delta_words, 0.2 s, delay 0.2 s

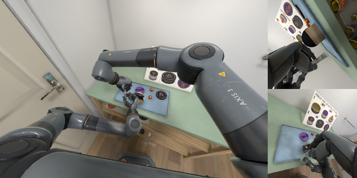R -61 438 378, 1 100 -3, 82 1 57, 4, tips 17 36 123, 24 55 124, 6 58 124, -14 43 56. L -51 499 364, -65 6 75, -76 -7 -65, 14, tips 17 -29 124, 25 -60 125, 6 -59 124, -13 -42 58. Base. Camera 1401, 0 75 66, 100 0 0

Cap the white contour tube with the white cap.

R up 3 near 1 close 4t500509497i500497499m500493497r500500500 L up 1 close 14t501492498i500505499m500503499r500500500 B500500500
